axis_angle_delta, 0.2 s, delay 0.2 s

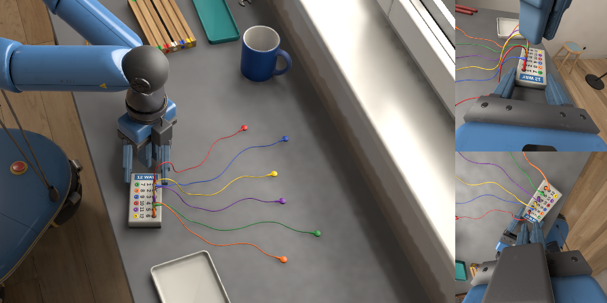R 629 -55 108, 0 -1 -100, -29 -96 1, 12. L 617 -49 21, 44 -81 -38, -88 -47 0, 60. Camera 1061 -761 1205, -22 57 -79, 90 44 6

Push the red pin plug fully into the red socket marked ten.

right position: 0.1 0.2 -5.1; rotation: 0.98 0.12 0.14 0.1
left position: 0.0 0.0 -0.9; rotation: 0.91 0.42 0.03 1.8; gripper: 5.0
